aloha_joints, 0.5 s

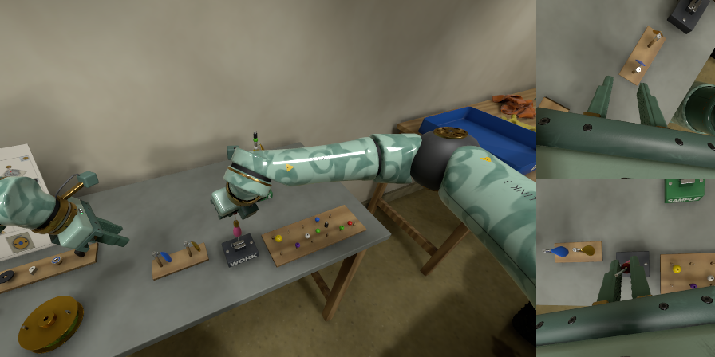R joints 85 23 -95 101 -148 83 41, 510 -24 1030, 44 17 -88, 35 -94 -1, 14. L joints 52 52 -52 97 -127 85 -50, 513 245 1006, 23 -40 -89, -86 -50 0, 35. Torso joints 418. Base. Camera 123 -19 1463, 73 -17 -66, -22 -97 0
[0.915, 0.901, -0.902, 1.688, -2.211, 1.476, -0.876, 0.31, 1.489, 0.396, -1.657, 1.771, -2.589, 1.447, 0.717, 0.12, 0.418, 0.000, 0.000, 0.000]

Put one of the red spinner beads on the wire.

[0.915, 0.901, -0.902, 1.688, -2.211, 1.476, -0.876, 0.31, 1.434, 0.387, -1.675, 1.741, -2.630, 1.404, 0.737, 0.24, 0.418, 0.000, 0.000, 0.000]
